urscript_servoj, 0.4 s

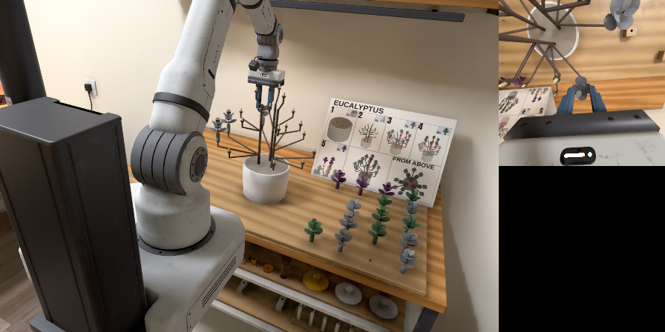R joints -6 31 91 0 58 6, 629 59 1117, -1 0 -100, -1 100 0, 29. Torso joints 613. Base. Camera -368 -353 1466, 80 36 -48, 44 -90 5
servoj([-0.1036, 0.5455, 1.5851, -0.0012, 1.0192, 0.0962])
rq_move(188)
set_torso([0.613])
set_base([0.000, 0.000, 0.0000])

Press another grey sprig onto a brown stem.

servoj([-0.0617, 0.4945, 1.5552, -0.0013, 1.0984, 0.0456])
set_base([0.000, 0.000, -0.0001])
